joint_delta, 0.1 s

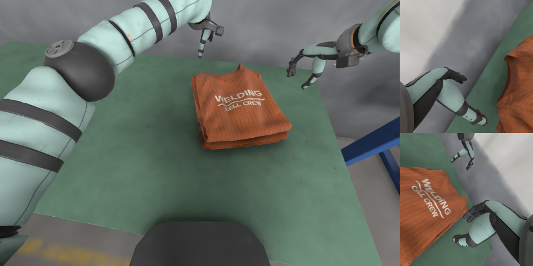R joints 103 92 -81 115 106 -62 46, 536 -272 194, 0 0 -100, 93 36 0, 42, tips 13 12 104, 17 67 105, 3 67 105. L joints 105 19 -66 41 82 -69 44, 739 -21 176, 14 6 -99, -92 37 -11, 81, tips 13 10 103, 18 -86 105, 3 -89 105. Torso joints 170. Base. Head 0 45. Camera 187 -2 470, 53 0 -85, 0 -100 0

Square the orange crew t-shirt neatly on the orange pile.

R495464498473476507516532t500481500i500518500m500518500 L492547472626494449642500t500500500i500498499m500500500 B500500500 E500500
